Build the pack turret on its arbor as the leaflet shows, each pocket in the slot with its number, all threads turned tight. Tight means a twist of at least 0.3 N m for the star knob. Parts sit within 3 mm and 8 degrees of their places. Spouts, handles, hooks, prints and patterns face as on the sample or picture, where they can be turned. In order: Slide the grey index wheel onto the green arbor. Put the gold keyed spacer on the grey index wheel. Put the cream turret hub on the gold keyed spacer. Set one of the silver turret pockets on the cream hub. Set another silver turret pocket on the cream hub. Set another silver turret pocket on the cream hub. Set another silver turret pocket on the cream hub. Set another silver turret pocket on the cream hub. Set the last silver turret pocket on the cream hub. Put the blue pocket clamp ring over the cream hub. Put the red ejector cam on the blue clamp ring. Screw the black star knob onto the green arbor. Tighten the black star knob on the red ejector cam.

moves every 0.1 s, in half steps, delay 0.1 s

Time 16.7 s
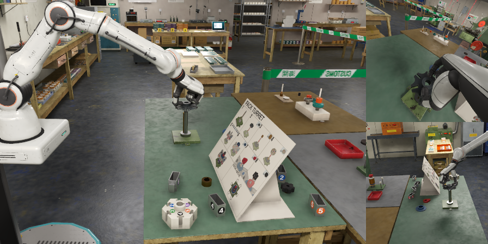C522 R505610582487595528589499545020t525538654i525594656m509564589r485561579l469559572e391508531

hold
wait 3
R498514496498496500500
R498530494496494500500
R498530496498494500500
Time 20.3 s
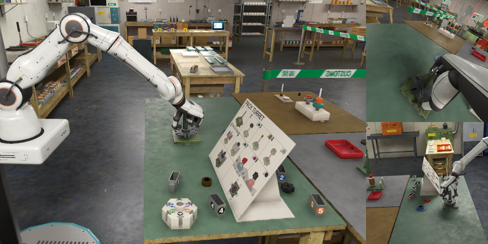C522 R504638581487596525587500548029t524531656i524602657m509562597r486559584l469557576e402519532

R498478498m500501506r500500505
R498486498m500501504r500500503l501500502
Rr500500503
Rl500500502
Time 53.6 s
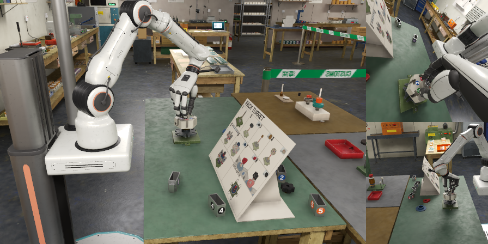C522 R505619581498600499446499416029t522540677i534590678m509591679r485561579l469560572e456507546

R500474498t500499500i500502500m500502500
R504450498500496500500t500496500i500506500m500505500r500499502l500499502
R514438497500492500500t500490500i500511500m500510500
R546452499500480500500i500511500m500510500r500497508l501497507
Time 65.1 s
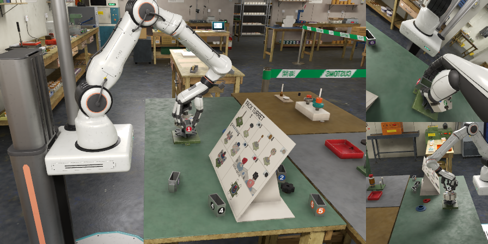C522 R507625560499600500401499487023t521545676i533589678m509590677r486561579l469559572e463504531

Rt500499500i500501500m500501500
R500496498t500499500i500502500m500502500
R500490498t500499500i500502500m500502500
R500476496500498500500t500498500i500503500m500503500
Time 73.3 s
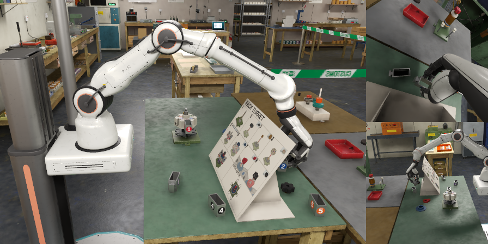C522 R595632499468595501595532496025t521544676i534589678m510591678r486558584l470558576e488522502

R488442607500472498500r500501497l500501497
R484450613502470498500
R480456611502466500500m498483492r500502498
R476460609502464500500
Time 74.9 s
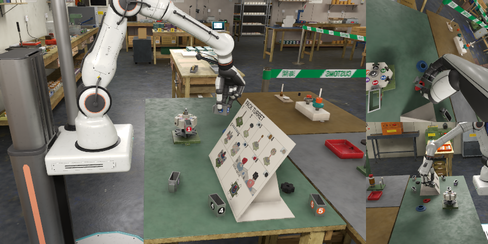C522 R542606570488597477552526582025t521544676i534589678m508591678r486560579l469559572e450496520

R401508515502480504500
R425520509502486504500
R458530503502492504500
R486532497
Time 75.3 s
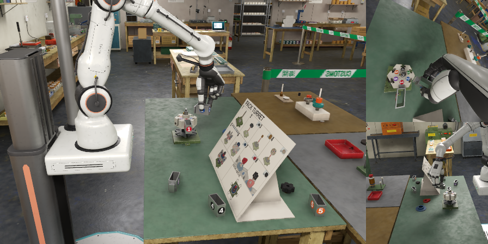C522 R523609574492597477539525589025t521544676i534589678m508591678r486560579l469559572e438492517

R498526498500498502500
R500512498
R498502498t505533488i497478492r499501500
hold
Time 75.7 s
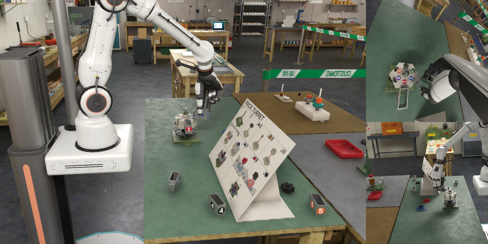C522 R523614574491597476538525589025t521544676i534589678m508591678r486560579l469559572e439492518

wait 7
R498498496
hold
hold
hold
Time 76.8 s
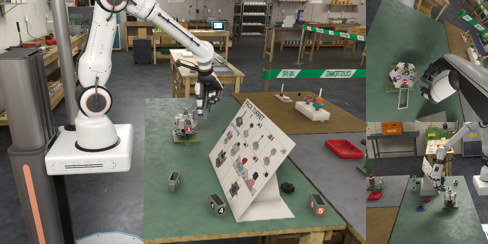C522 R523614573491597476538525589025t521544676i534589678m508590678r485561580l469559572e439492518

R500500498502502502500
R504504498506506502500
R506508498508508503500
R502508498504504502500
R498508498
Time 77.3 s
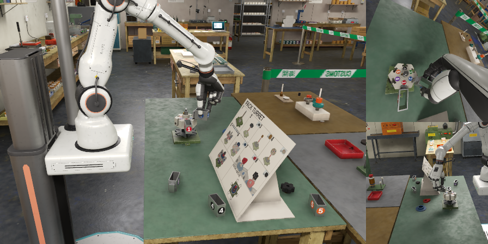C522 R523615574489597480541523588025t521544676i534589678m508590678r485561580l469559572e441492518

R496506496
R496504496
R498504498
R498504500t505532489i496477491
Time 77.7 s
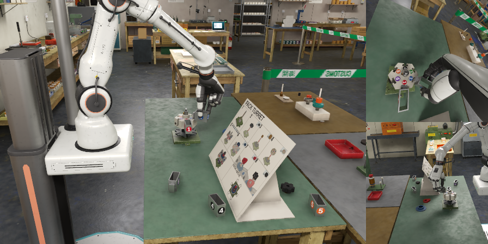C522 R523617573488597480541523588025t521544676i534589678m508590678r485561580l469559572e442493518

R496506500
R496508498
R498510498
R498508498
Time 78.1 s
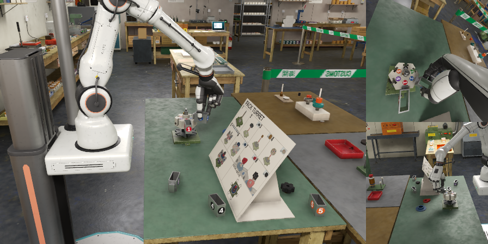C522 R523619574488597480541523588025t520543676i533589678m508590677r485561580l469559572e442493519

R498508498
R498508498
R498508498
R498508498
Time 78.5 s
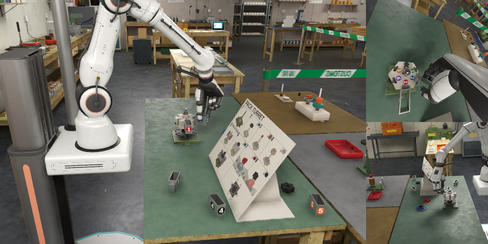C522 R523621573488597480541523588025t520543676i533589678m508590677r485561580l469559572e443493519

R500510498
R500510498
R498508500
R498508498
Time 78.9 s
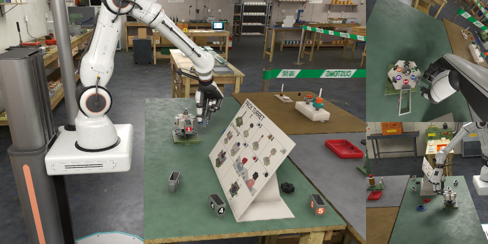C522 R523624573488597480541523588025t521543676i533589678m508590677r485561580l469559572e445494520

R498506498
R498504498
R498502498
R498502498
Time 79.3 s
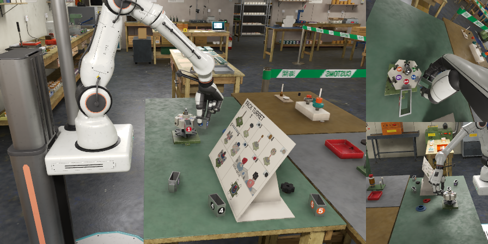C522 R523625574488597480541523588025t520543676i533589678m508590677r485561580l469559572e446494520

hold
hold
Rt504520495i498486496m500490496
Rt501503499i500498499m500498499
Rt500499500i500501500m500501500
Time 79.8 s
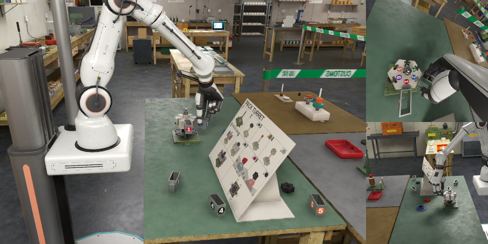C522 R523625574488597480541523588025t520543676i533589678m508590677r485561580l469559572e446494520

R498498498t500499500i500502500m500502500
R498488498t500499500i500502500m500502500
R498476498t500499500i500502500m500502500
R504454496t501493500i500508500m500507500r500499502l501498503
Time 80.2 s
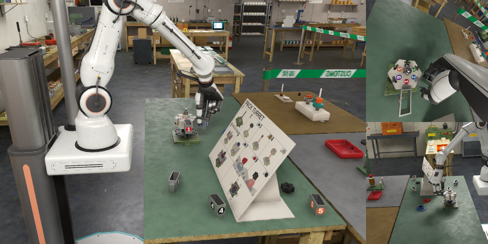C522 R523625573488597480541523588030t520540676i534592678m508593678r485561580l469559572e445494520

R516440495t501490500i500510500m500509500r501495505l500498505
R553446490502506502500t501492500r500497508l501497508
R587462482502512506500r500499505l501498507
R614480474503518508500r500500504l501500504
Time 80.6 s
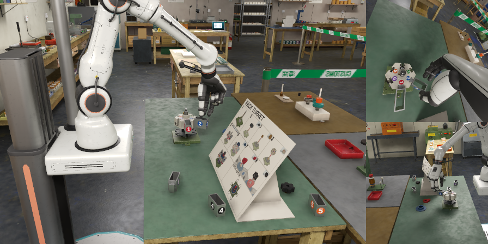C522 R528614573488597481542522588048t521532676i534601678m508601678r486557585l469557577e444493518

R624494471503520508500t500499501r500500503l501500502
R621506466505522508500r500500503l501500503
R621514462508526507500r500500503
R620518452508530507500r500500503
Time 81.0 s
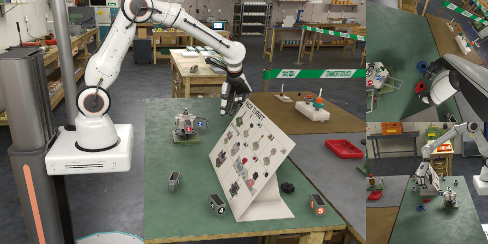C522 R553612567478597486553524582050t521530677i534602678m508602678r486557590l470556582e463502520

R612518444508530507500m501500500r500500503l500500501
R601518425508528507500
R587518408510528505500
R570516393510528505500
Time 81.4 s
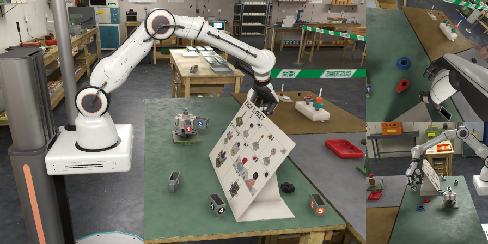C522 R578616555469595497568524570050t521530677i534602678m509602678r486557593l469556584e481515517

R556516384508526505500
R546520385508522503500
R542526391506520502500
R530538418504514502500
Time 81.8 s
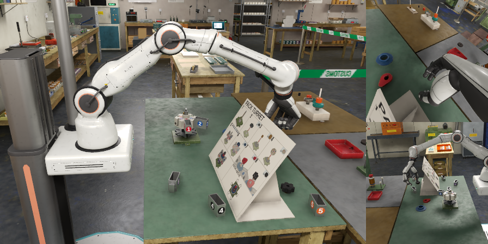C522 R591620532465593510579523557050t521530677i534602678m509602678r486557594l469556584e490525506

R515548451502508500500
R505548480
R500538496
R498526502
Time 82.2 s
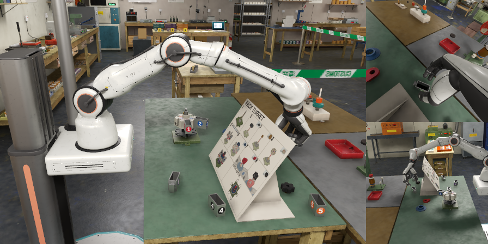C522 R596630520465592515582523552050t521530677i534602678m509602678r486557594l469556584e495533500

R498514502
hold
hold
hold
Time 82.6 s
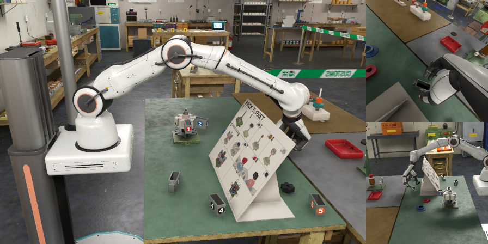C522 R596634520465593515582523552050t521530677i534602678m509602678r486557594l469556584e496534500

hold
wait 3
R496498502
hold
hold
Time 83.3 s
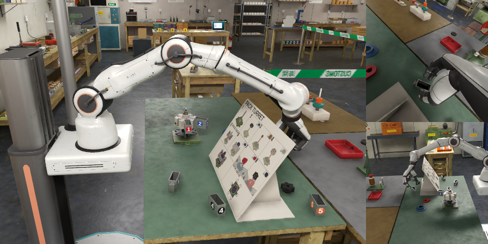C522 R596634520465593514582523552050t521530677i534602678m509602678r486557594l469556584e496534500

hold
R498508500t500506500i500495500m500495500
R500518500
R500528502t500506500i500495500m500495500
R498530502t501504499
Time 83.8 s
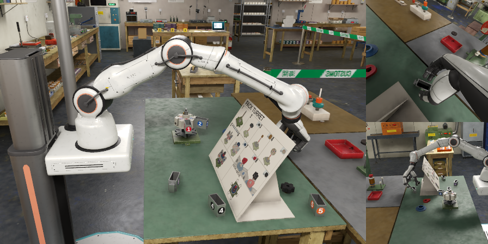C522 R596636520465593514582523552042t521534677i534598678m509598678r486557594l469556584e496535500

R496528500t501511498i500495499m499495499r500500497l501500497
R498522500t500501500i500499500m500499500r500500501l501500500
R498514500t500498500r500500501
R498508500500500500500t499494501m500502501
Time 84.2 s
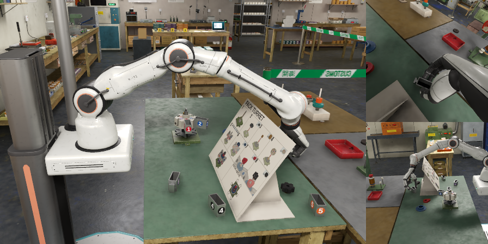C522 R596642520465593514582523552030t522542676i534594677m509594677r486557592l470556583e498537500

Rt500497500i500501500
hold
hold
R498500500t500505500i500496500m500494500
hold
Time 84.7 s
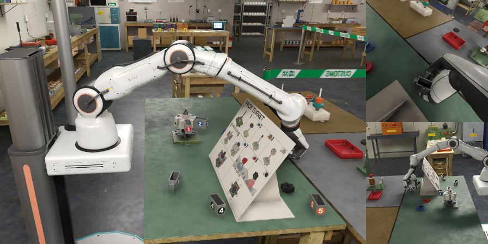C522 R596643520465593514582523552037t521537676i534596678m509596678r486557594l470556584e498538500

Ri500496500
Rt500499500i500495500m500499499
hold
Ri500495500
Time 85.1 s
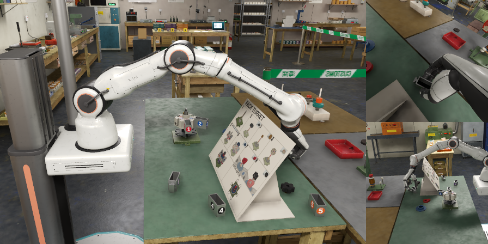C522 R596644520465593514582523552029t521540677i534591678m509591678r486557594l470556584e498538500

Rt501509498i499498499m500496499r500500499
Rt502524494i499492497m500490497r500500496l500500497
Rt504536488i498486495m499484494
R498496500t504536487i497483494m499483493r500500496l501501496
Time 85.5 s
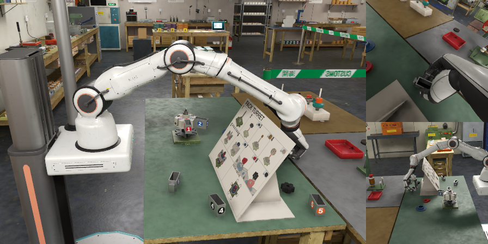C522 R596644520465593514582523552026t522542676i533589678m509590677r486557593l470556584e498538500

R498488500t503535487i497481494m499481492r500500496l501501496
R496474502r500500496
R489452517500492500500r500501496l500501497
R477438539500482500500i497481493r500501496l500501497
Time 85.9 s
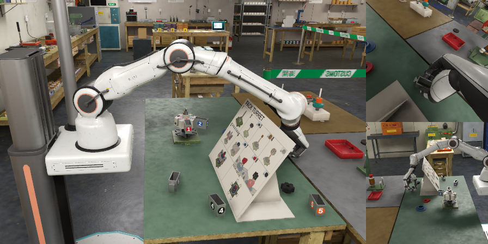C522 R596641521465593514582523552024t522544676i534589678m509590678r486557587l470557579e497537500

R463438566500472500500
R452448585502464500500r500501496l500501497
R447458595502458500500
R445466594502454500500r499501497l500501497
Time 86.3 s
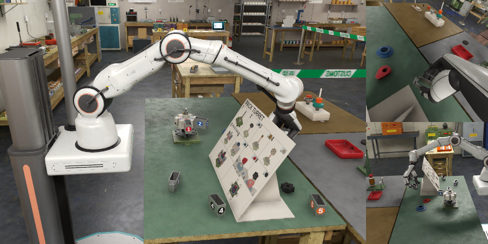C522 R589629533464593508571522567024t522544676i534589678m509589678r486558583l470558575e494530506

R444470590502452500500
R442472588502450502500r499502498
R436472586502448502500
R434472582504448502500
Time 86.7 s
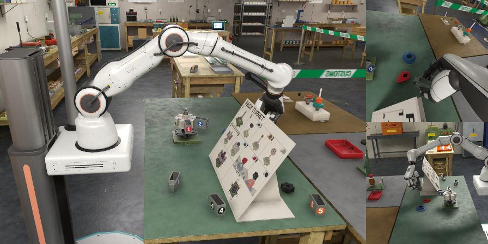C522 R577623552464593495543521588024t522544676i533589678m509589678r486559580l469559573e491527515

R429472575504448502500
R423472573504448502500
R419472567502450502500
R415470564502448502500
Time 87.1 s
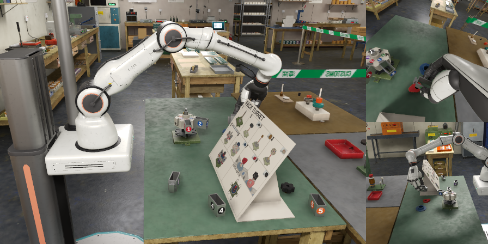C522 R564618567468593484510520597024t522544676i533589678m509589678r486560580l469559572e488524524

R410472558502450504500
R404472555502450504500
R400472553502454504500
R400476551502458504500
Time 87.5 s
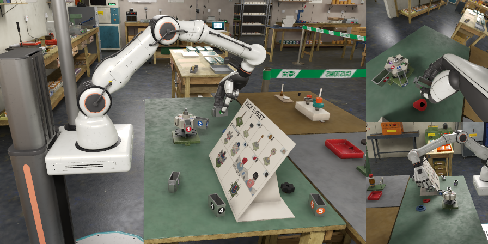C522 R544612582478594473468519593024t522544676i533589678m509589678r486560580l469559572e481519533

R404484547502464504500
R417496542502474504500
R444510526500484504500
R473522510500492502500
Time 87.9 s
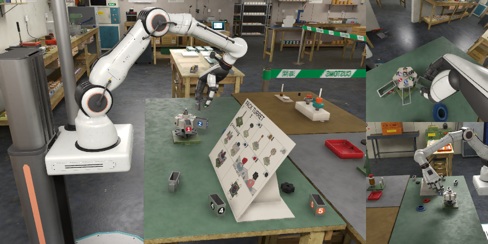C522 R524609592485594469444518581024t522544676i533589678m509589678r486560580l469559572e471513538

R492522501
R496514500
hold
hold
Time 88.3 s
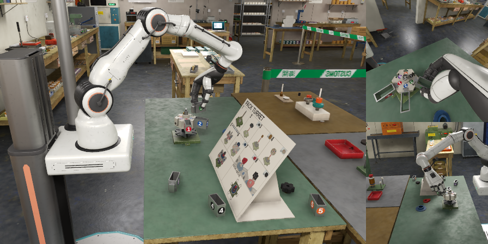C522 R521613594485594468441518579024t522544676i533589678m509589678r486560580l469559572e471514540

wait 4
Rt502533488m499480491r500501499
hold
hold
hold
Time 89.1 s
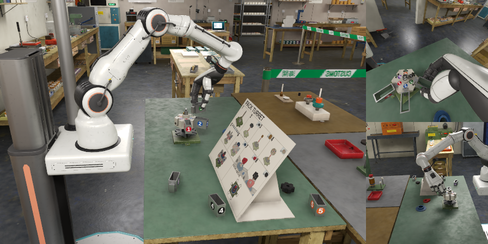C522 R521613594485594468441517579024t522544676i533589678m510589678r486560579l469559572e471514540

hold
R498498496
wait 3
R498500498502498500500
R496504496504498500500
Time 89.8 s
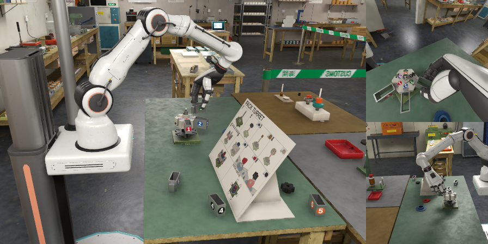C522 R521613594485594468441517579024t522544676i534589678m510589678r486561579l469559572e471514540

R496508496504498502500
R498508498
R498508498
R498504496
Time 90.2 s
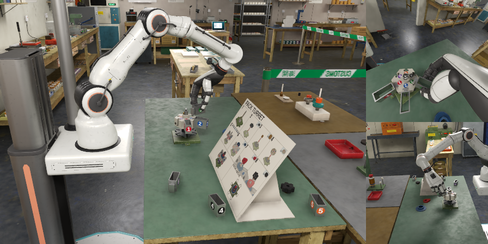C522 R521615594484594470440515578024t522544676i534589678m510589678r486561579l469559572e472514540

R500502494
R498502496
R496504498
R496506500
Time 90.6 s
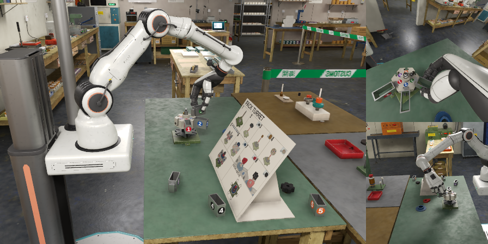C522 R521617593484594470440515578024t522544676i534589678m510589678r486561579l469559572e472514540

R496508498
R496508496
R498508498
R498508498
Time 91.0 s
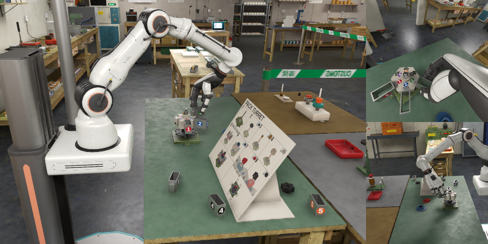C522 R521619593484594470440515578024t521544676i533589678m510589678r486561579l469559572e473515540

R498508498500498498500
R496508498
R498510498
R498510498
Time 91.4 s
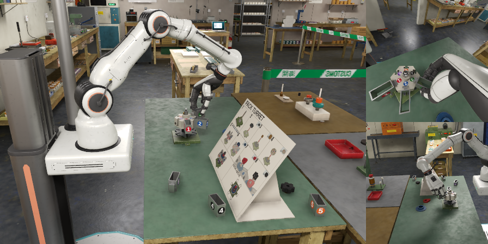C522 R521621593485594470439516578024t521544676i533589678m510589678r486561579l469559572e473515541

R498508498
R498508498
R498508498
R498506498
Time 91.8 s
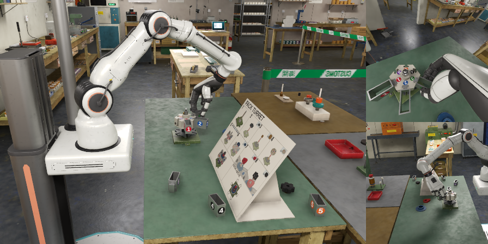C522 R521624593485594470439516578024t521544676i533589678m510589678r486561579l469559572e474516541

R498502498
R498502498
Rt503533488m498479490
hold
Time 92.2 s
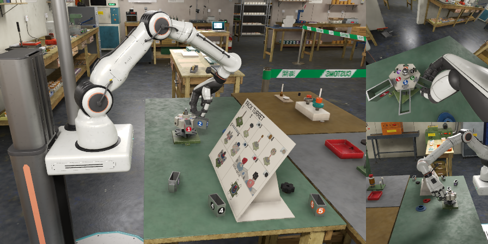C522 R521625593485594470439516578024t521544676i533588678m510589678r486561579l469559572e474517541

hold
Rt502522493i499488496m499486494
Rt500505499i500497499m500497499
R498498498502500500500t500499500i500501500m500501500
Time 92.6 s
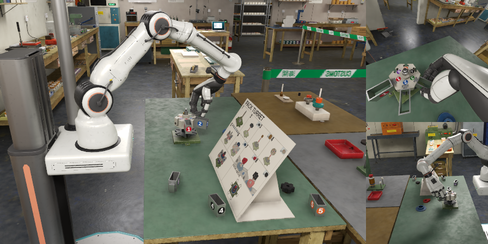C522 R521625593485594470439516578024t521543676i534588678m509589678r486561579l469559572e474517541

Rt500499500i499502500m500502500
R498488496t500499500i500502500m500502500
R498476496t500499500i500502500m500502500
R502450496500502500500t500494500i500507500m500507500r500499502l500499502
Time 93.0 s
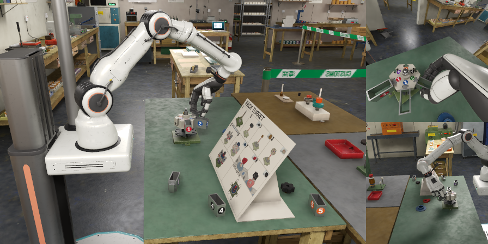C522 R520624593485594470439515578029t521541676i534591678m509592678r486561579l469559572e474516541

R511428493500506500500t500490500i500511500m500510500r500497508l501496504
R538428479500514498500r500497509l501497507
R567442465500522498500r500496506l501499504
R592466452500528498500r500500506l501500503
